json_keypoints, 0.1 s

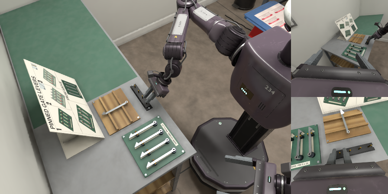R 435 -311 64, 65 -9 -75, -13 -99 0, 21. L 434 174 308, 62 -70 -36, -78 -56 -28, 110. Base. Camera 661 210 951, -21 -50 -84, -87 48 -7
{"right": {"points": [357.2, -301.2, 154.7, 438.1, -291.0, 64.3, 432.8, -331.7, 64.3]}, "left": {"points": [358.8, 257.8, 351.2, 382.7, 138.1, 290.3, 484.4, 210.7, 326.1]}, "base": [0.0, 0.0, 0.000]}

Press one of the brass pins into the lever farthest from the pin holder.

{"right": {"points": [361.5, -301.7, 142.0, 442.3, -291.6, 51.5, 437.1, -332.3, 51.6]}, "left": {"points": [359.4, 257.9, 350.9, 383.3, 138.1, 290.0, 485.0, 210.7, 325.8]}}
